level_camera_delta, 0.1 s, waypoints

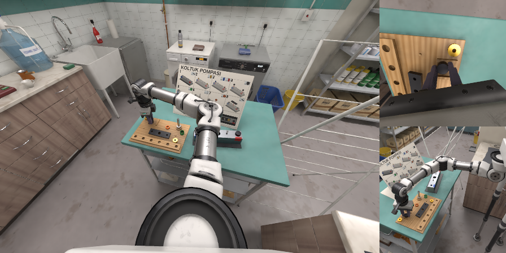R -235 550 535, 0 100 -1, -4 1 100, 26. Camera 1461, 0 75 66, 100 0 0

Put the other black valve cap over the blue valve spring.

R503479498500501501474
